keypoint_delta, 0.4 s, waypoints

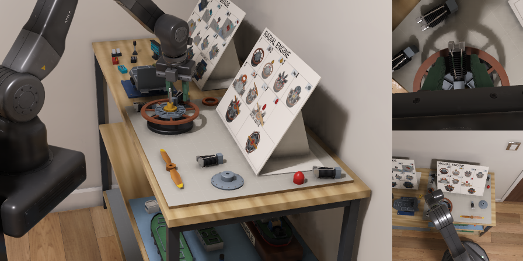R -43 754 1762, 7 98 20, 94 1 -35, 38. Base. Camera 836, 1 44 90, 100 -1 0

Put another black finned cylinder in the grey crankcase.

R500480495499501501499501500
